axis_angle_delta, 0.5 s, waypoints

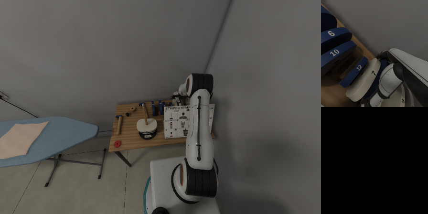R 746 -128 72, -14 -12 -98, 98 10 -15, 136, tips 22 -25 168, 33 169 168, 5 160 173, -22 181 159, -51 170 127. Base. Camera 19 146 920, 64 -8 -77, -13 -99 0

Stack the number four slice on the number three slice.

position: -0.1 0.0 0.6; rotation: 0.30 0.95 0.09 0.2; thumb: -0.1 0.9 0.3; index: 0.0 -0.1 0.0; middle: 0.1 -1.0 0.2; ring: 0.0 0.0 0.0; little: 0.0 0.0 0.0
base: 0.0 0.0 0.0
